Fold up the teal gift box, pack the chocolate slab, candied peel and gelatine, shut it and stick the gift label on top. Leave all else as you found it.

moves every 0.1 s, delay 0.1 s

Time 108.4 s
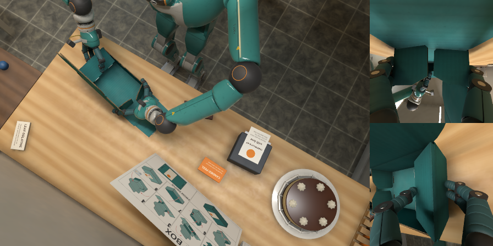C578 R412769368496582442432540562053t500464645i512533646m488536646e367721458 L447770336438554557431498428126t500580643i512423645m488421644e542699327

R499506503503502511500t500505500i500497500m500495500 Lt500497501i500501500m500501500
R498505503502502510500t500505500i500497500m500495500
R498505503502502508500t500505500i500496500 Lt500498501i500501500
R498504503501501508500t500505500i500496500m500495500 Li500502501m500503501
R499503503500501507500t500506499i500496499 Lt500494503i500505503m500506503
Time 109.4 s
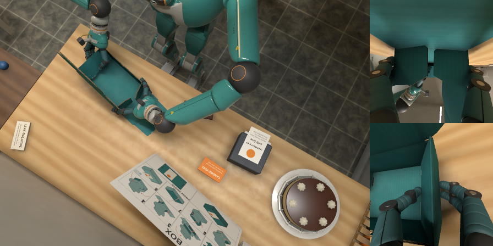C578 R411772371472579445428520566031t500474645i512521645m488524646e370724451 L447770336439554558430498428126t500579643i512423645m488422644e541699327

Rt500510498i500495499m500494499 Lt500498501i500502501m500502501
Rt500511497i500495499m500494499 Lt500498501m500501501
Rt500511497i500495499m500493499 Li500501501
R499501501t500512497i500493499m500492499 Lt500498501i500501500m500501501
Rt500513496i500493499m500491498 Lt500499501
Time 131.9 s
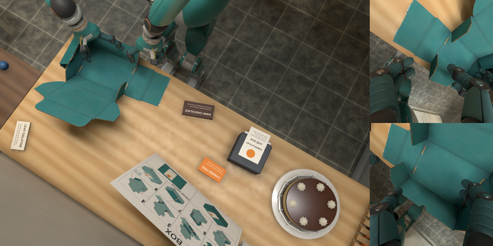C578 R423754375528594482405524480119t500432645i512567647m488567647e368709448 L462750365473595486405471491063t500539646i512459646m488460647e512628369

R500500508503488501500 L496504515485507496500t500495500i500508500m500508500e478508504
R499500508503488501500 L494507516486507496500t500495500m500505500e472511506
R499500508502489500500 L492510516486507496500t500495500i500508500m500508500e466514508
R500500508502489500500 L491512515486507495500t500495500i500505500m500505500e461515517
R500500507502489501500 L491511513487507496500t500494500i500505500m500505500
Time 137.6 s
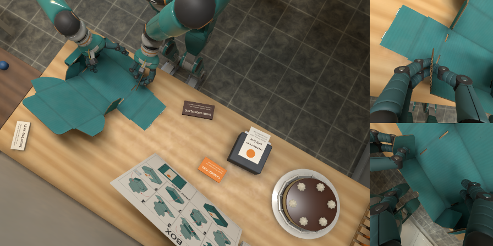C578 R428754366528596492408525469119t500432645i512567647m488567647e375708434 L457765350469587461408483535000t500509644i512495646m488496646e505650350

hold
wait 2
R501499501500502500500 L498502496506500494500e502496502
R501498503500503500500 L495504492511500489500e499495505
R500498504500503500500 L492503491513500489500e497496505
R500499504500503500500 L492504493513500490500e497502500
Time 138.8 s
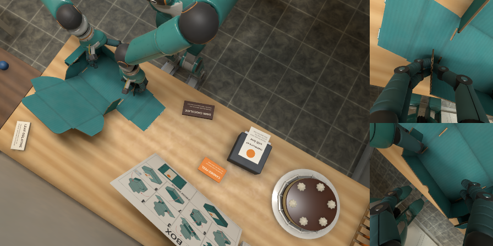C578 R430752369527596489406525478119t500432645i512567647m488567647e373707437 L453768344502600498405502532000t500509644i512495646m488495646e508661342

R500498503500503500500 L494510493513500488500
R500499502500503500500 L496508495509500492500
hold
hold
hold
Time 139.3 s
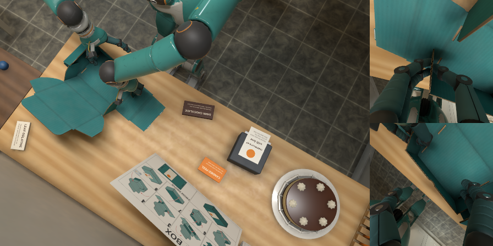C578 R430752370527596488405524482119t500432645i512567647m488567647e372707438 L451770343513598512406509533000t500508643i512495645m488495646e505670340

hold
hold
R499500498
hold
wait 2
R496518496
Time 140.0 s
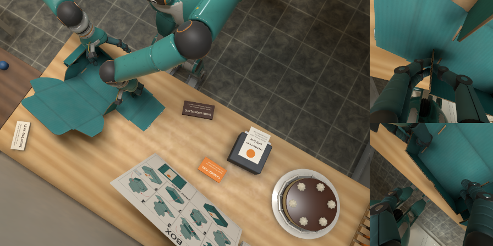C578 R430752370527596488405524482119t500432645i512567647m488567647e373707437 L451770343513598511406509533000t500508643i512495645m488495646e505670340

R493536493
R493542492
R493537492
R492528489
R490518487 Lt500479488i500517491m500520490
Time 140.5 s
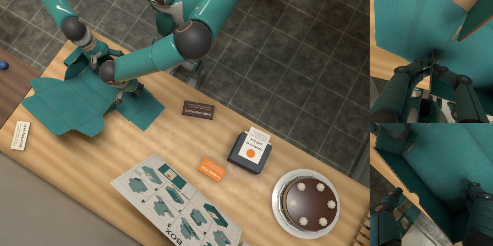C578 R426770366527596488405524481119t500432645i512567647m488567647e374716437 L451769343513598511406509533000t500508643i512495645m488495646e505670340

R492510491 L501503499t500492496i500506497m500507497
Rm500504500 L500499500t500501500i500499500m500499500
Rm500507499 L500499500t500502500i500498500m500498500
Rm500509499 Lt500503500i500497500m500497500
Rm500510498 Lt500503500i500496500m500497500
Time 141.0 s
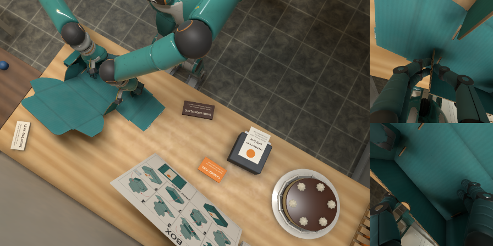C578 R424771364524596488404522482116t500431645i512567647m488561647e375716436 L451769343513598511406509533002t500511644i512493646m488492646e505669340

Rm500511498 L500500498500500501500t500505500i500493500m500492499
Rm500512498 L500497498501501507500t500514501i500485501m500485500
Rt500501500m500512498 L499495498501501514500t500511501
Rm500512498 L499494498501501518500t500508501i500490501
Rt500502500m500512497 L500494499502501518500
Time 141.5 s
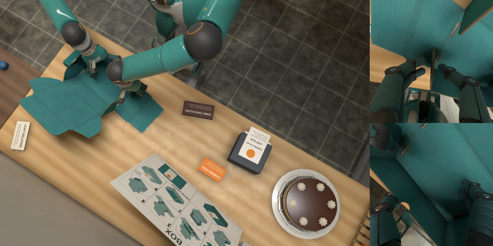C578 R424771363524596487404521482118t500431645i512567647m488565647e375716436 L451767343496599512406492534029t500524645i512478647m488478646e515667337

L500494499502501518500i500498500m500498500
Rt500501501m500512497 L499495498502501518500
L499495498502502518500
L500496499502502518500e533506494
Rm500511497 L501497499504502518500
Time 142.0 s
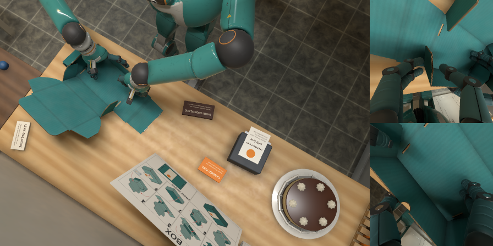C578 R425771363524596487404521481119t500432646i512567647m488567647e375716436 L450764343463592517416460536031t500525645i512476647m488476646e533668332

L502498499506503517500
L503498499507504516500
Rm500511496 L503499499508505515500
L503500499508505516500
L503501499507505515500
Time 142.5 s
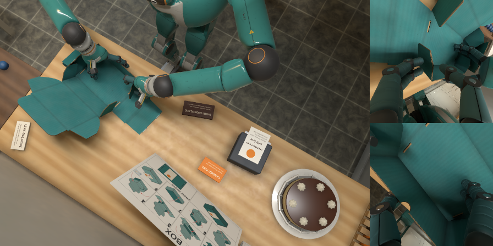C578 R425771363524596487404521481119t500431646i512567647m488568646e375716436 L451763344440573532435432534031t500525645i512476647m488476646e552685329

L502500499504503509500
Rm500509497 L500500499
Rt500502500
Rm500507498
hold
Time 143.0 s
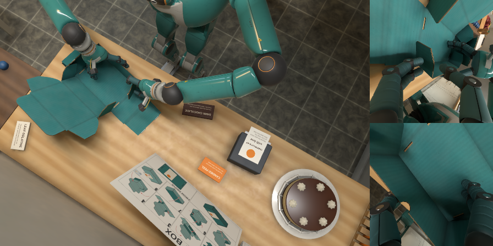C578 R425771363524596487404521481119t500433646i512567647m488570646e375716436 L452762344435567536442426533031t500525645i512476647m488476646e557691329

Rm500506499
Rm500505499
Rt500500499 L498502500
Rm500505499
Rm500504499
Rt500500501
Rt500500501m500504500
Rt500500501m500503500 L494499497500501501500
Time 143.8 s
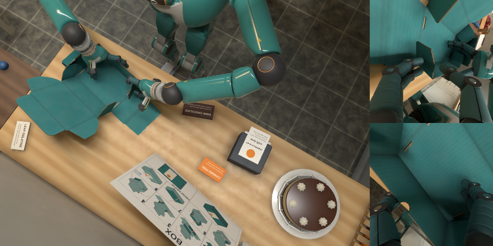C578 R424771363524596487404521481120t500432645i512567647m488569646e375716436 L452763344435567536442426533031t500525645i512476647m488476646e557691329

L485496494500504501500
L478495493500508500500
Rm500502500 L476496495500512499500
L478497502500515499500
Rt500502501m500502500 L481499511500516500500
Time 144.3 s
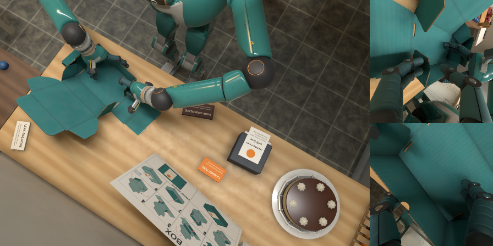C578 R424771363524596487404521481120t500431645i512567647m488569647e375716436 L443760342441567545447426541031t500525645i512476647m488476646e545696327

Rm500501499 L486502518500516500500e475506499
R498508501501500496500 L493504521500515500500e479504500
L498504521500514500500m500501500
Rt500503501 L503505520500514500500
Rm500500501 L505505515500511500500
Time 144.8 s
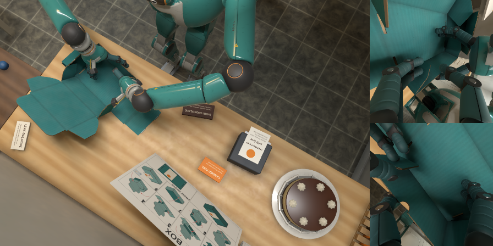C578 R424771363524596487404522481121t500430645i512567647m488569645e375716436 L440762354458567561463426556031t500525645i512476647m488476646e535699327

L503503507
R498508501t500504501 L501497502501500499500t500504500i500496500m500496500
Rm500498502 L500487498501496499500m500496500
L499480494501493499500t500507500i500493500m500492500
Rt500504501 L498478491501492500500m500493500
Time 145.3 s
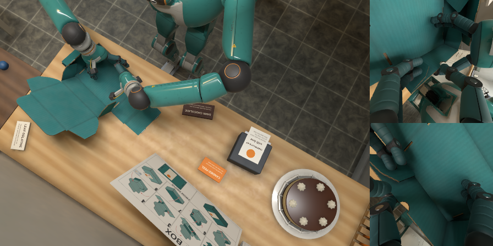C578 R424771363524596487404521480120t500431645i512567647m488569646e375716436 L441758355458567561463426556038t500528645i512473647m488472647e536696327

Rm500498501 L501483487502491498500t500508500i500492500m500490500
L505488481503490496500m500492500
Rt500503501 L508492477504489494500t500508500i500492500m500493500
Rm500498501 L508493475504489494500m500497500
L507495476504489493500t500507500i500493500m500496500
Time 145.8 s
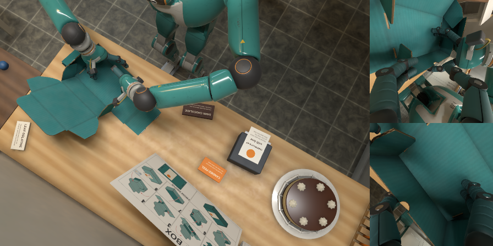C578 R424771363524596487404521481118t500432646i512567647m488568646e375716436 L443751346452567556449427545058t500538645i512464647m488461647e542692327

Rm500497502 L507498477505489492500
L505500479507489491500t500506500i500493500m500494500e499493500
L503502481508489490500i500495500
Rt500502501 L502503481508489489500t500506500i500493500m500494500
Rm500496501 L502504481508489488500
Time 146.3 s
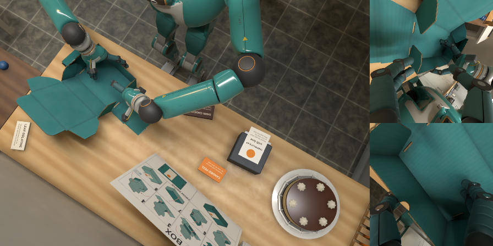C578 R424771363524596487404521481118t500432646i512567647m488568647e375716436 L446750334452569554430433524073t500545645i512455647m488455647e541689327

L501505482509488488500t500507500i500494500m500494500
L501505482509488489500
L501506482508489489500t500507500i500494500m500493500
L501505482508489488500m500495500
L500506483509488488500t500506500i500494500m500494500
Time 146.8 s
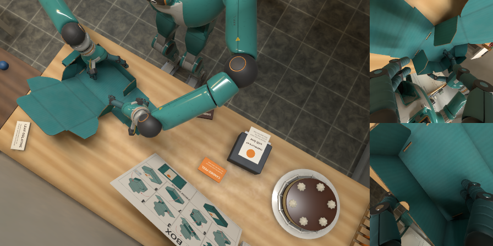C578 R424771363524596487404521481119t500432646i512567647m488568646e375716436 L447752325456571555414449497089t500554645i512448647m488447647e535690327

L500508484509488489500i500495500
Rm500496502 L499509487509488489500t500505500i500494500m500494500
L498510490508489488500t500504500i500495500
L496511493508489488500t500506501i500494500m500494500
L494512495509488488500t500505500
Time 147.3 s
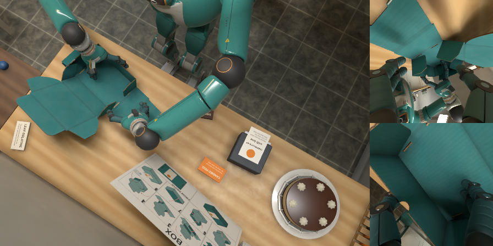C578 R424771363524596487404521481119t500432646i512567647m488568646e375716436 L447756318459572557409471471104t500561645i512440647m488440647e526693328

Rt500502500 L494513496509488488500t500506500i500494500m500494500
L493513497508489489500
L495510497506491491500
L497505498
Rm500496502 L499502499501499499500
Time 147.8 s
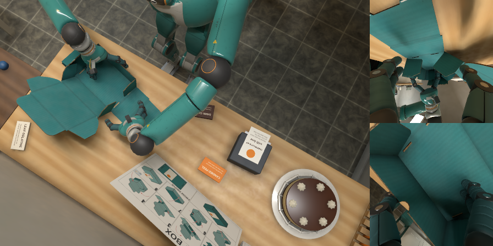C578 R424771363524596487404521481118t500432645i512567647m488567647e375716436 L445762316462571559413494451117t500568645i512433647m488433647e519697330

hold
Rt500501501
L495504501501498499500t500504500i500496500m500496500
Rm500496501 L490512503504495496500
L487518505506493493500t500507500i500494500m500493500
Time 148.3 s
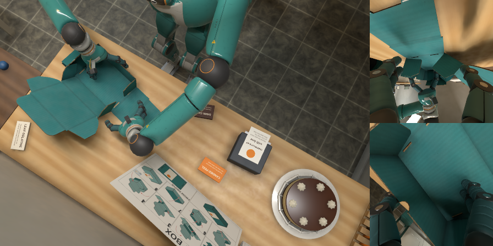C578 R424771363524596487404521481119t500431646i512567647m488567647e375716436 L443763317462571559414496449122t500570645i512431647m488431647e517699330

L486519505506492492500t500504500
L485517507505495493500t500506498i500494498m500494498
L483517512503501496500
L485514516502505499500t500506496i500494496m500494496
L489509518501508502500
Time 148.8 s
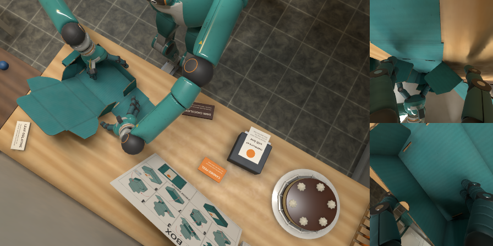C578 R424771363524596487404521481119t500431646i512567647m488567646e375716436 L436772322466570563418510444126t500578644i512423645m488423645e505708336

Rm500496502 L497505517500507505500t500505497i500495497m500495497
Rt500503501 L505500517500504507500t500504498i500496498m500496498e526487488
L511495515501501508500t500504498i500496498m500496498e534483485
L511492516503500508500
L510493518504498506500
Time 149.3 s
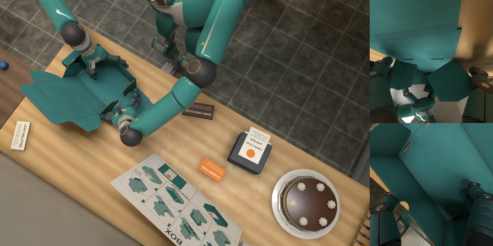C578 R424771363524596487404521481119t500432646i512567647m488567647e375716436 L437772331463565566413501451126t500586639i512417642m488417642e516704331

Rm500495502 L508494519504495505500i500499499
L504496517504492504500
Rt500503500 L498498513503490504500t500497502
L494499509502489504500
Rt500502500 L493500509502488503500t500495503
